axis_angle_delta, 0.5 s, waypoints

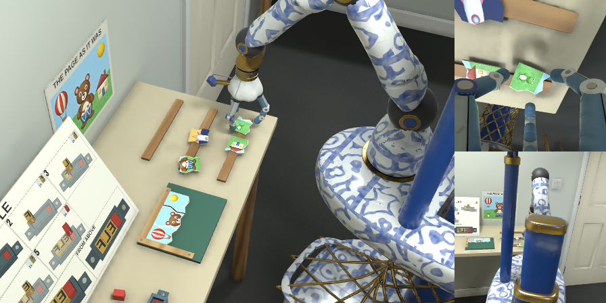R 467 91 40, 0 1 -100, 6 -100 -1, 66, tips 0 -41 147, 35 21 147, -35 20 147. Camera -217 1093 1164, 41 -56 -72, -78 -63 5

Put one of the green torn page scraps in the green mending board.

position: -0.1 0.1 -2.4; gripper: 6.6; thumb: 0.0 0.1 0.0; index: 0.0 0.0 0.0; middle: 0.0 0.0 0.0
